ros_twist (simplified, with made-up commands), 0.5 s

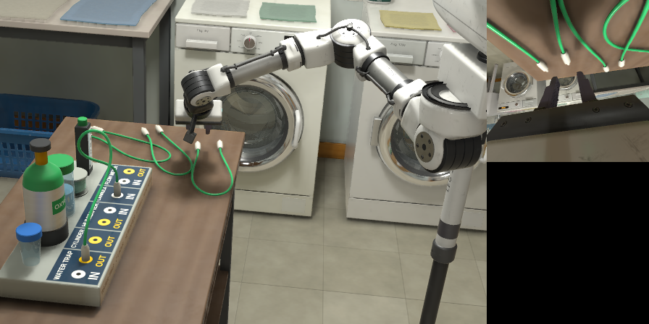R 678 -474 905, -9 -65 -76, 99 -12 -2, 34. Base. Camera 894 1297 1735, -17 -87 -46, -99 16 5

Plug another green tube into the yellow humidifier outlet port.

twist: {linear: {x: 0.001, y: -0.005, z: -0.025}, angular: {x: 0.04, y: 0.01, z: 0.03}}
gripper: {position: 0.030}
cmd_vel: {linear: {x: 0.000, y: 0.000}, angular: {z: 0.000}}
